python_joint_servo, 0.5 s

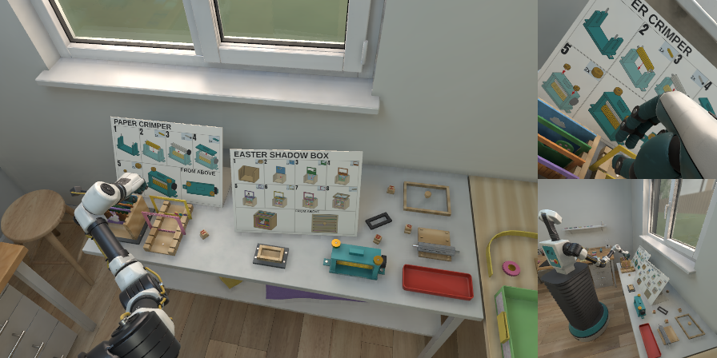R joints 39 9 70 -29 -77 51, 618 -405 164, 11 -14 -98, 56 -81 17, 13, tips 15 33 125, 24 61 125, 6 61 125, -10 40 63, -21 39 58. Torso joints 348. Base. Camera -317 -238 1202, 50 -39 -78, -68 -73 -7
arm.servo_j([0.680, 0.150, 1.222, -0.509, -1.336, 0.894])
arm.gripper.move(0.013)
arm.move_thumb(0.015, 0.033, 0.125)
arm.move_index(0.024, 0.061, 0.125)
arm.move_middle(0.006, 0.061, 0.125)
arm.move_ring(-0.010, 0.040, 0.063)
arm.move_little(-0.021, 0.039, 0.058)
torso.move(0.348)
base.move(0.000, 0.000, 0.000)

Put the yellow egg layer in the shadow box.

arm.servo_j([0.581, 0.354, 1.297, -0.243, -1.369, 0.862])
arm.gripper.move(0.014)
arm.move_thumb(0.015, 0.032, 0.125)
arm.move_middle(0.007, 0.061, 0.125)
arm.move_ring(-0.010, 0.040, 0.066)
arm.move_little(-0.021, 0.039, 0.060)
